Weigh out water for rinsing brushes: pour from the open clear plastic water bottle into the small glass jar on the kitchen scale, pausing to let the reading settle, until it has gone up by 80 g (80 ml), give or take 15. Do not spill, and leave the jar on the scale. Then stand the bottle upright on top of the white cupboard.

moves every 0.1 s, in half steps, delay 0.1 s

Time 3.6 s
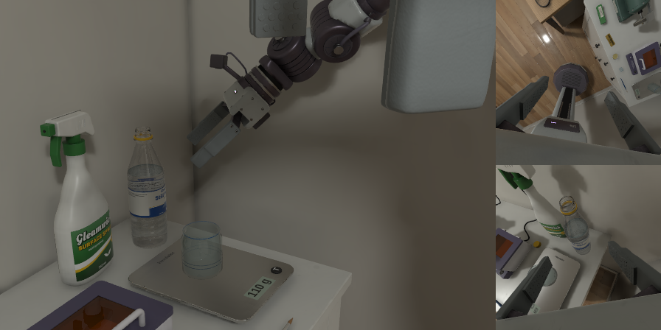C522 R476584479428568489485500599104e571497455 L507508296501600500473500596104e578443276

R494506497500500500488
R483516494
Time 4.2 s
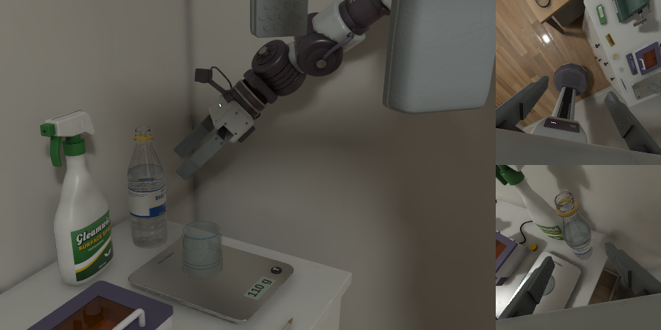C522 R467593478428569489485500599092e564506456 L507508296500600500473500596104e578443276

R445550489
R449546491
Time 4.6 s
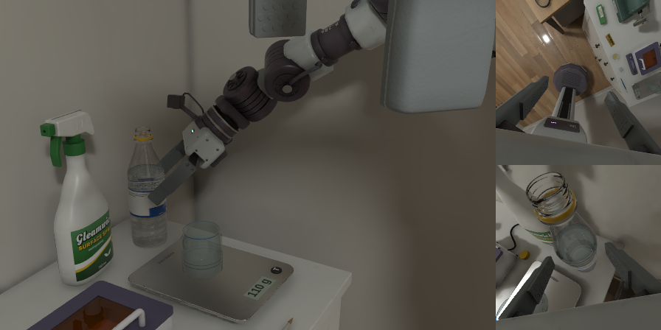C522 R457602476428569489485500599092e558517456 L507508296500600500473500596104e578443276

R480518494
R489510497
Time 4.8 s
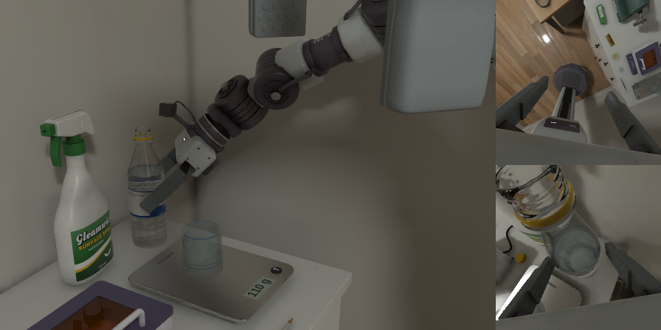C522 R454605476428569489485500599092e556522456 L507508297500600500473500596104e578443276

R496502499
hold
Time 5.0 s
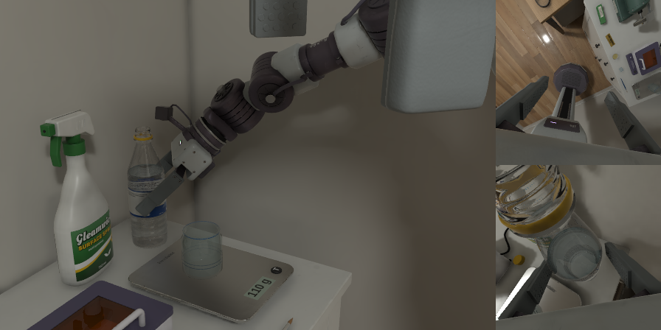C522 R453606476428569489485500599092e555526456 L507508296501600500473500596104e578443276

R503496497
R503496497501500501460
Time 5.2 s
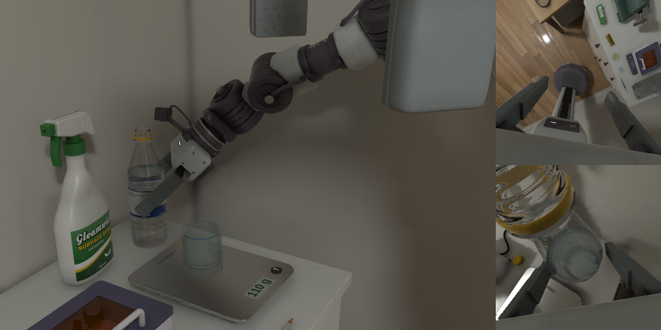C522 R453606476428569489485500599092e555526456 L507508296500600500473500596104e578443276

R504496499500500500460
R504498499500500500460
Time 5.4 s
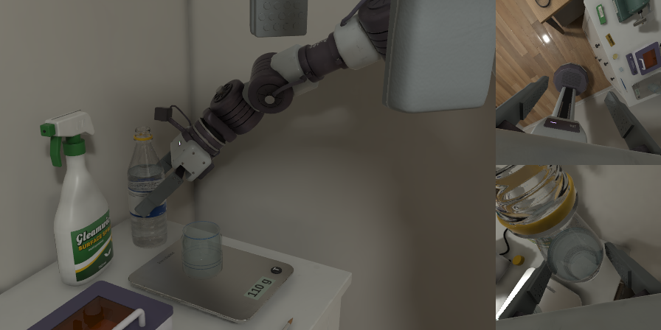C522 R453606476428568489485500599090e555525456 L507508296500600500473500596104e578443276

R504496499500500500465
R503498497
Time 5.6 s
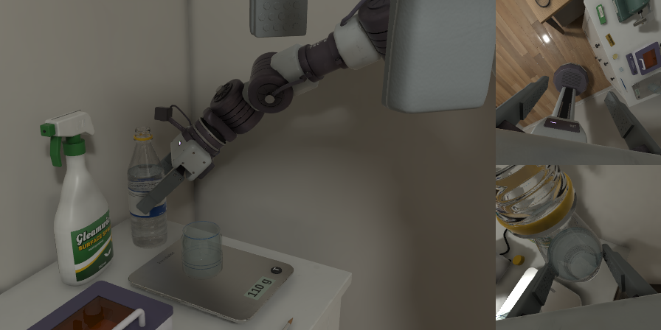C522 R453606476428569489485500599069e555525456 L507508296501600500473500596104e578443276

hold
hold
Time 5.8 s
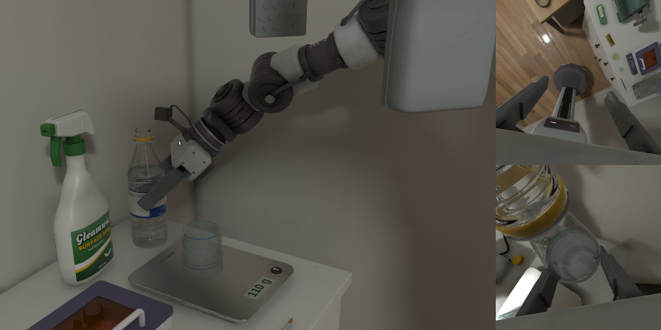C522 R453606476428569489485500599061e555525456 L507508297501600500473500596104e578443276

hold
R503496497
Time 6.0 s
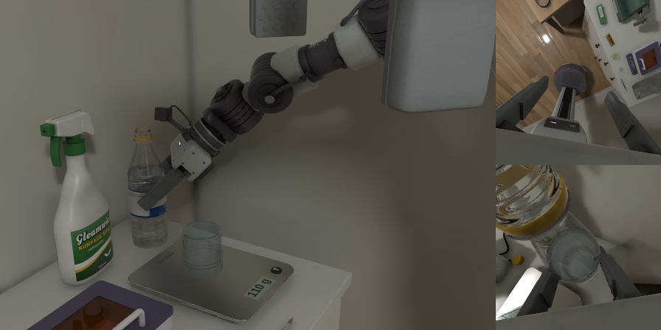C522 R453606476428569489485500599059e555525456 L507508297501600500473501596104e578443276

R503490497
R503482497
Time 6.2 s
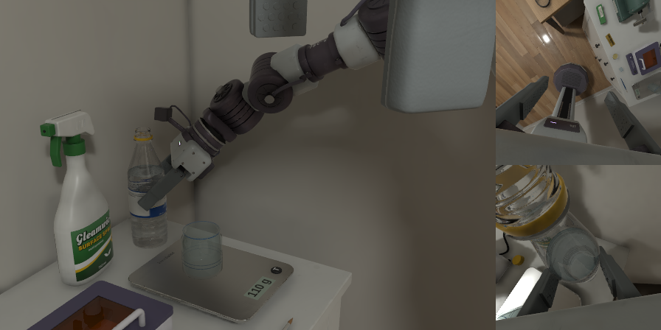C522 R453606476428569489485500599059e555525456 L507508297501600500473501596104e578443276

R503466500
R504452499500500503500
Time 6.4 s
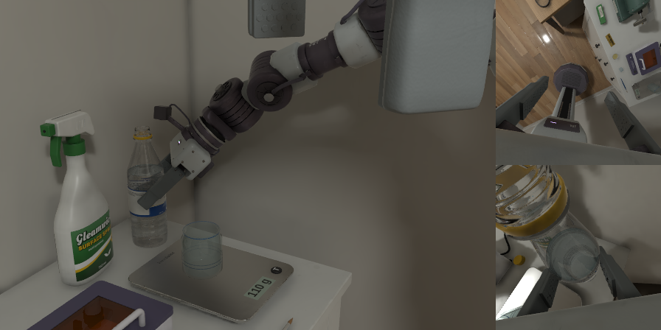C522 R453605476428569489485500599059e555525456 L507508297501600500473501596104e578443276

R504444499
R504446499
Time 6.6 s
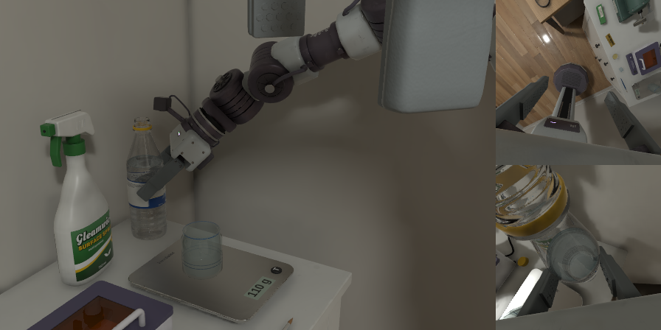C522 R453599476428568489485500599059e557520456 L507508297501600500473501596104e578443276

R504458499
R503472497
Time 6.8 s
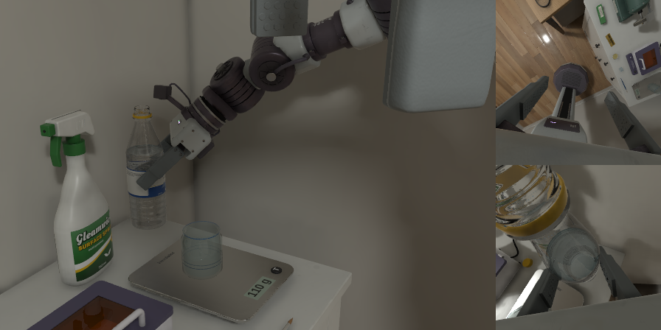C522 R453594476428568489485500599059e557518456 L507508296500600500473500596104e578443276

hold
R504490499
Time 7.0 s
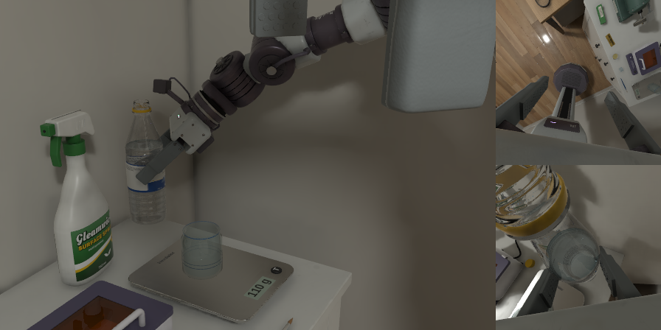C522 R453593476428568489485500599059e558517456 L507508297501600500473500596104e578443276

hold
R504494499
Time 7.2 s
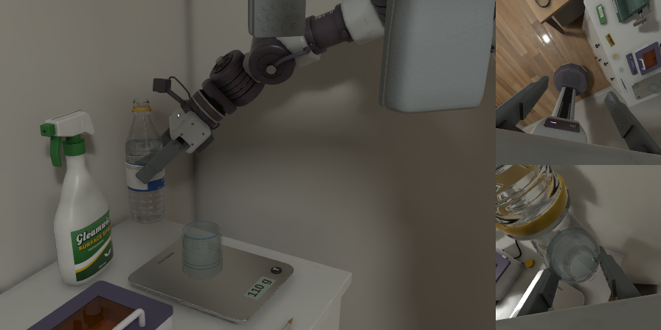C522 R453593476428568489485500599059e558517456 L507508297501600500473501596104e578443276

hold
R509494497
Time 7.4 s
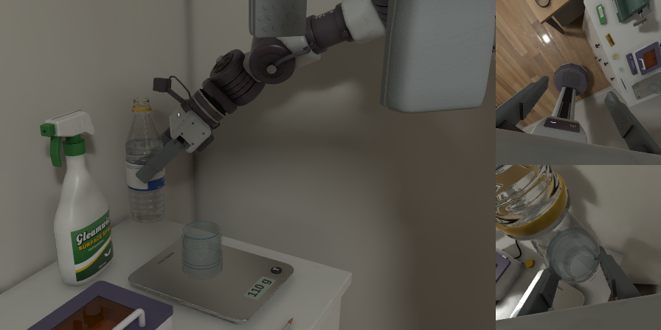C522 R453593476428568489485500599059e558517456 L507508297501600500473501596104e578443276

R514490495501500499500
R527484490504500493500
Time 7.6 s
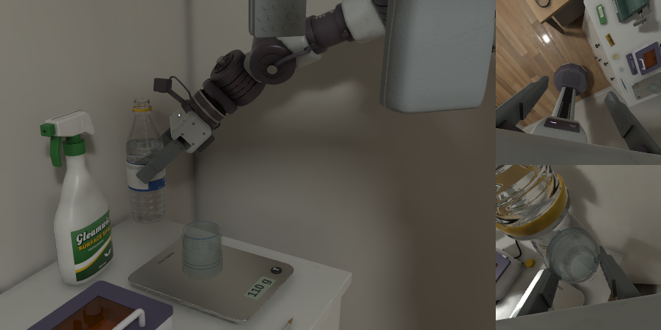C522 R454593476428569489485500599059e558516456 L507508297501600500473501596104e578443276

R541476485506500489500
R561474482510502482500
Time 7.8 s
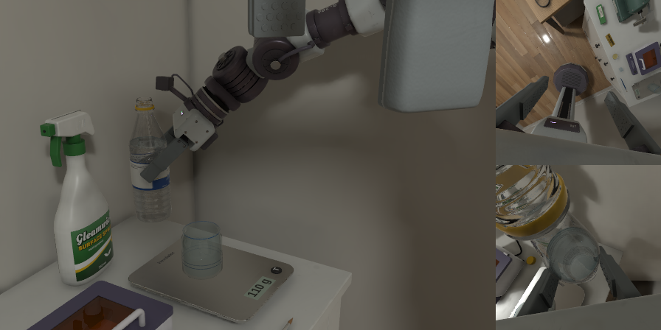C522 R457592474431572491485499599059e560511456 L507508297501600500473501596104e578443276

R580476476513502476500
R588482473516502471500
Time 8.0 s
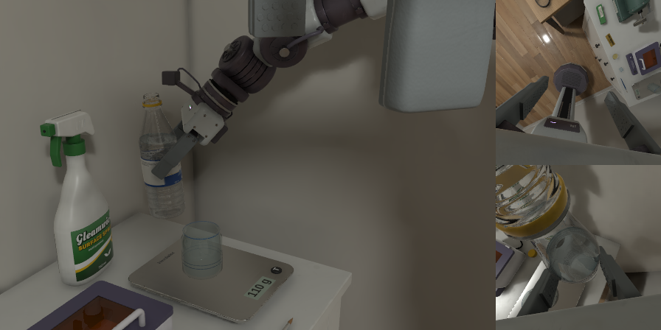C522 R462590473435576494486496599059e562507456 L507508297501600500473501596104e578443276

R588492473517502466500
R582502476519502465500
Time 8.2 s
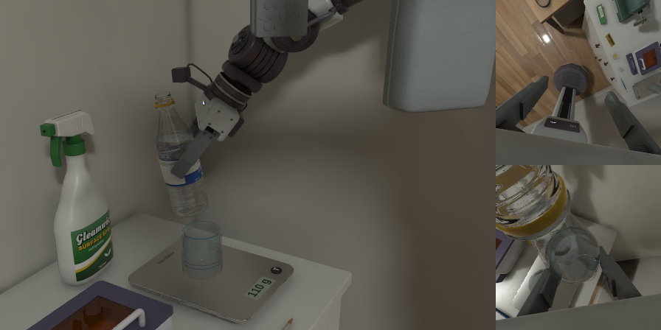C522 R473589470446584500486491599059e565496453 L508508296501600500473501596104e578443276

R579510478519500465500e479454476
R575516480517500463500e469462474
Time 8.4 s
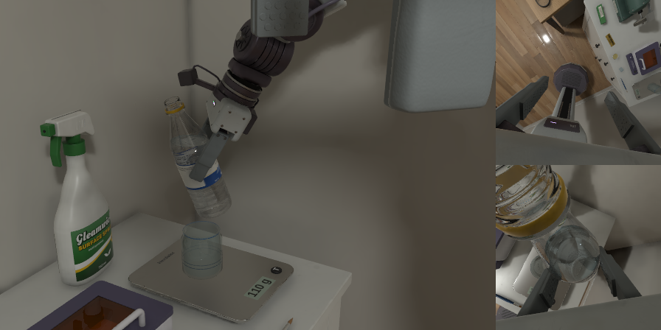C522 R480590468457590506485486598059e564490451 L507508296501600500473501596104e578443276

R571522481517502463500
R568526481519502465500
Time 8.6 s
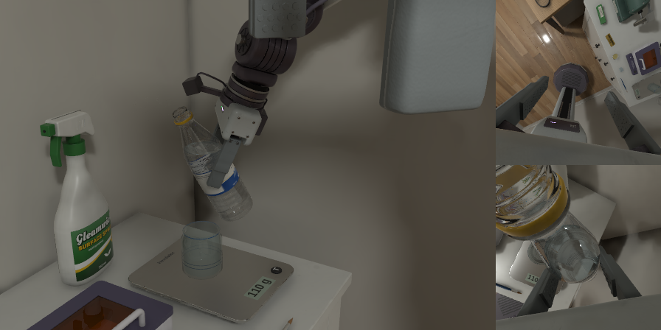C522 R487592466468594512484482597059e560487448 L507508297501600500473501596104e578443276

R567528482519502465500
R564530482517502463500
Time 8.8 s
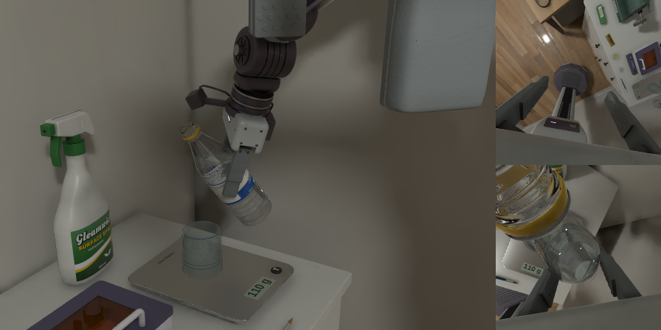C522 R492595464477596517482479596059e558487447 L507508296501600500473501596104e578443276

R561534485517502463500
R558534485517500466500
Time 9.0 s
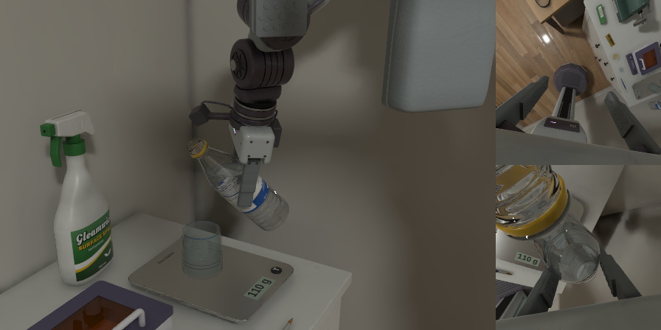C522 R499599463493597524479475595059e550487444 L507508296500600500473501596104e578443276

R554534487516500468500e428520472
R544528488515502472500
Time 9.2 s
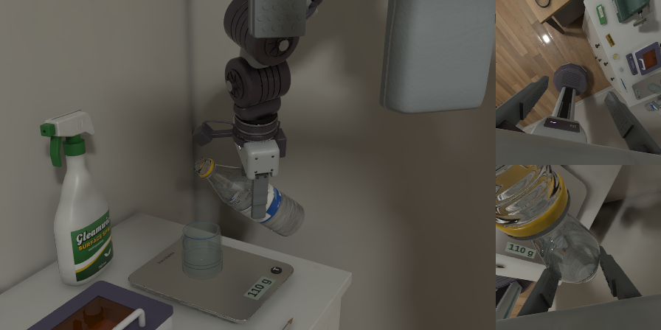C522 R505603461504595530476472593059e544489442 L507508297501600500473501596104e578443276

R535522491512502478500
R528516492509500483500
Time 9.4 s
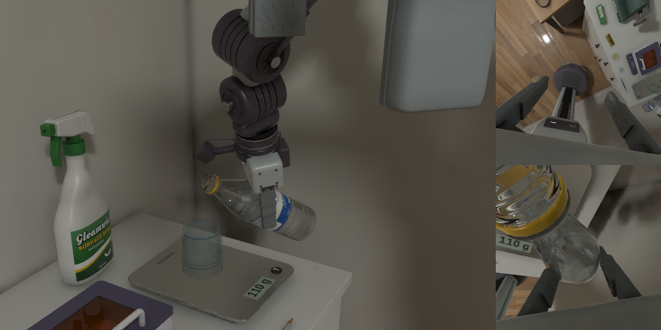C522 R508606461512593534474470592059e538491439 L507508296501600500473501596104e578443276

R520508495506500489500
R511502494
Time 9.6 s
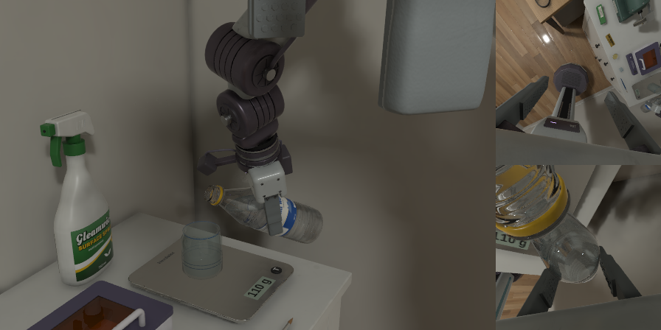C522 R510608460516592536473469591059e535492438 L507508297501600500473501596104e578443276

R506498497500500497500
hold
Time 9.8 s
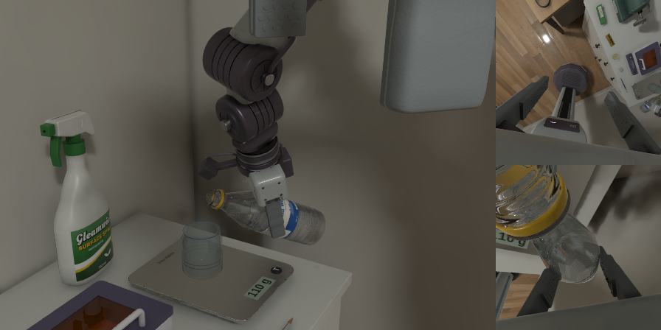C522 R510608460517592536473469591059e534492438 L507508297501600500473501596104e578443276

hold
hold
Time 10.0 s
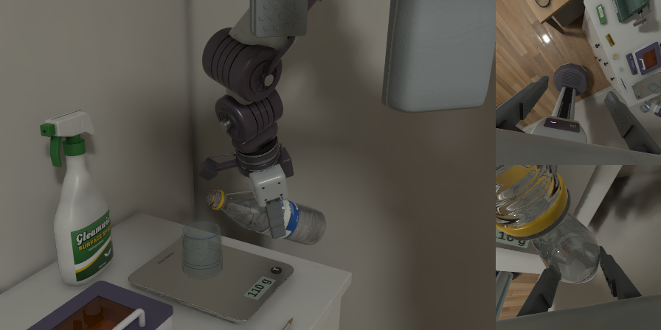C522 R510608460517592536473470591059e534492438 L507508297501600500473501596104e578443276

R506496500504500496500
R507498502506500489500
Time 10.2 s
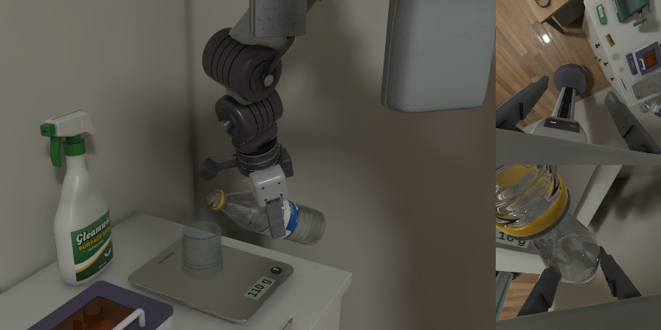C522 R511608460518592536472469591059e534493437 L507508297501600500473501596104e578443276

R510496502510500482500
R510492502512500478500
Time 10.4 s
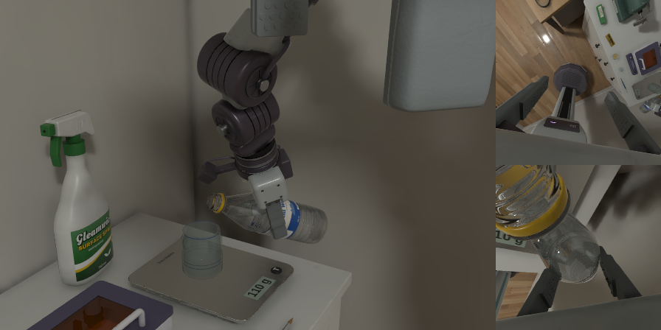C522 R511609460523589539470469590059e529494434 L507508297500600500473501596104e578443276

R511484503512500478500
R510478502510500479500
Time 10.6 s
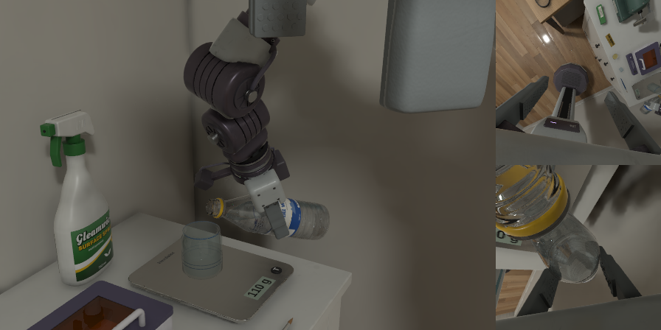C522 R512608461530585542468468589059e524495430 L507508296501600500473501596104e578443276

R507476502509500483500
R507480499507500487500
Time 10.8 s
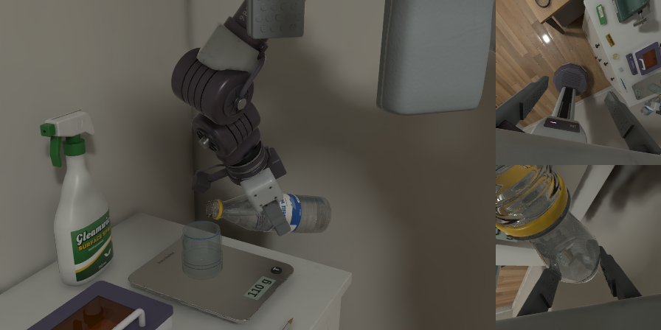C522 R513606461535583544466467588059e522495428 L507508296501600500473501596104e578443276

R506484500506500492500
R504486499504500493500
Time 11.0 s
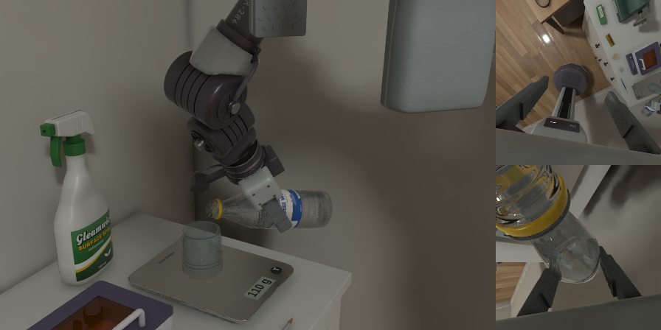C522 R513605461538581546465467588059e520495426 L507508296500600500473501596104e578443276

R504488499503500494500
hold
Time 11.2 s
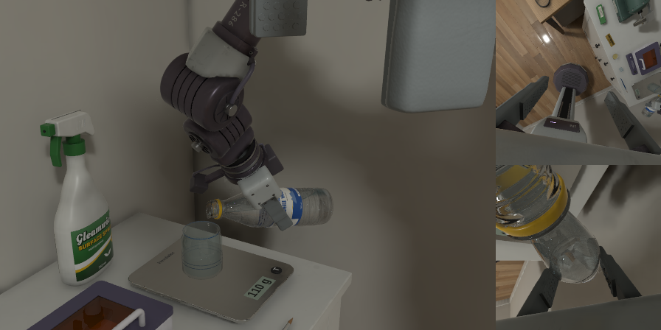C522 R513604461540579547464467587059e518496424 L507508297501600500473501596104e578443276

R503492500503500497500
hold
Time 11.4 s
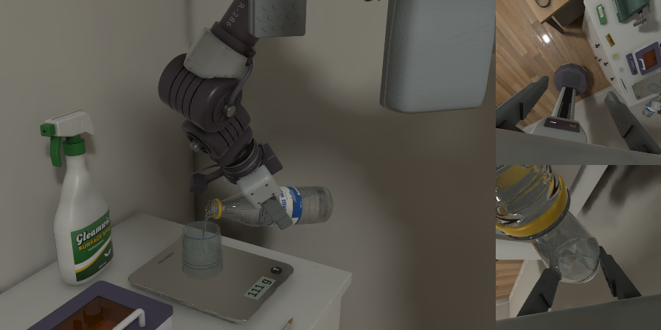C522 R513604461540578547464466587059e518496423 L507508297501600500473501596104e578443276

hold
hold
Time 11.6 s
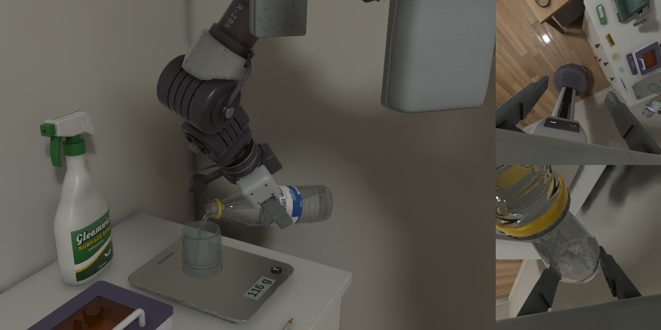C522 R513603461541578548464466587059e517496423 L507508297501600500473501596104e578443276

hold
R504494499501500499500
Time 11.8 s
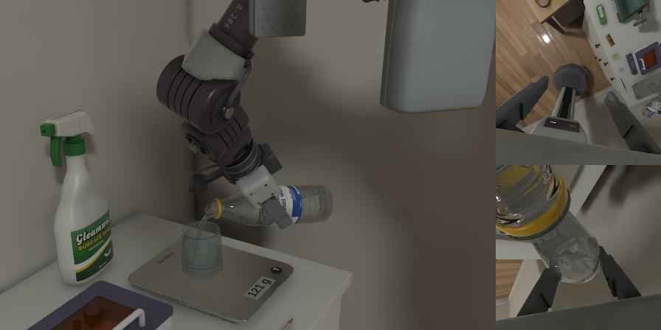C522 R513604461541578548464466587059e517496423 L507508297501600500473501596104e578443276

hold
R503494497
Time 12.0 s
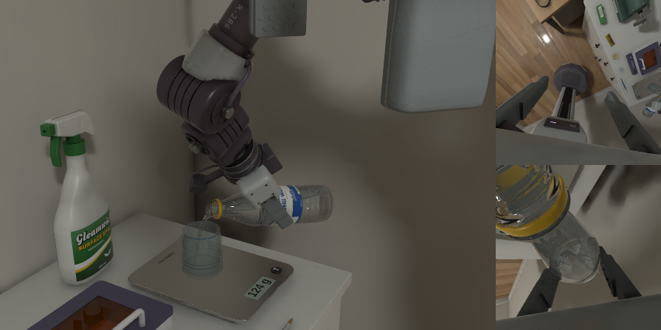C522 R513603461541578548464466587059e517496423 L507508297501600500473501596104e578443276

R503494497501500499500
hold
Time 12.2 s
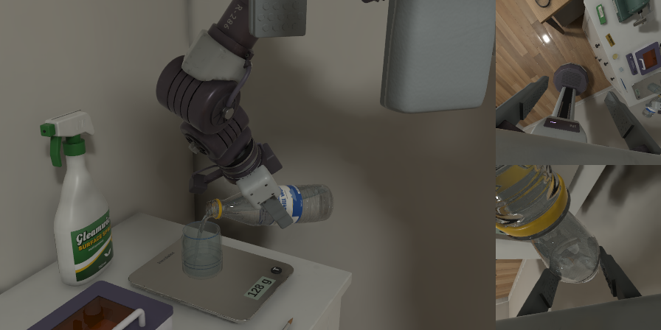C522 R513603461541577548463466587059e517496422 L507508297501600500473501596104e578443276

hold
R501494499
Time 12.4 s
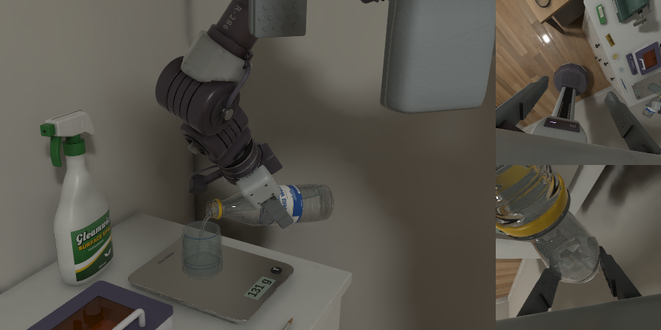C522 R513603461542577548463466587059e517496422 L507508297501600500473501596104e578443276

R501492499501500499500
hold
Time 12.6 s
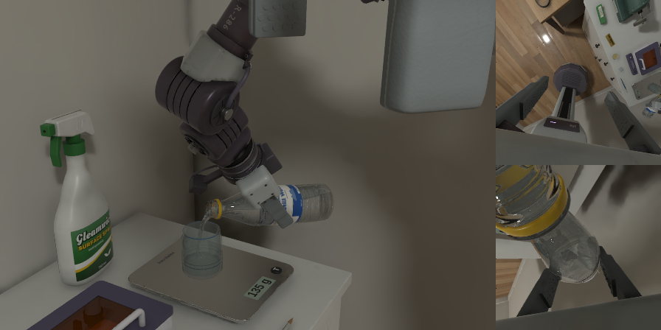C522 R513603461542577548463466587059e517496422 L507508297501600500473501596104e578443276

hold
hold
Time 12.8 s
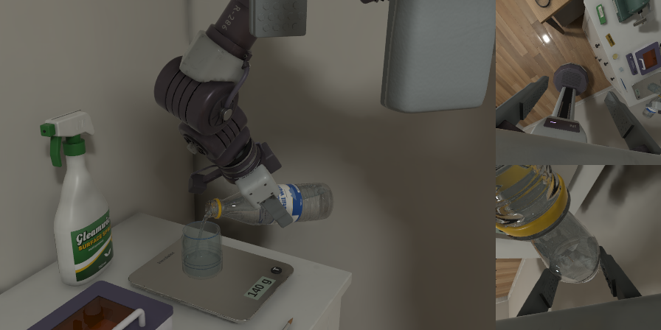C522 R513603461542577548463466586059e516496422 L507508296501600500473501596104e578443276

R504494499500500497500
hold
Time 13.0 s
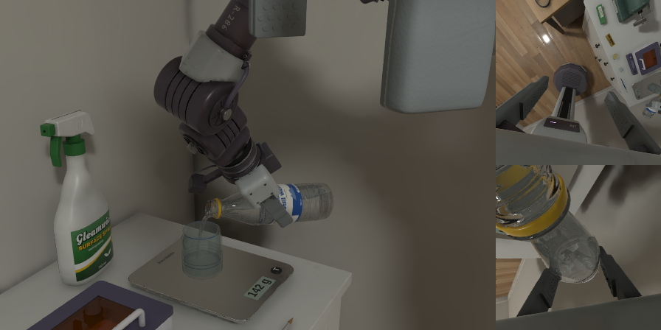C522 R513603461542577548463466587059e516496422 L507508297501600500473501596104e578443276

hold
hold
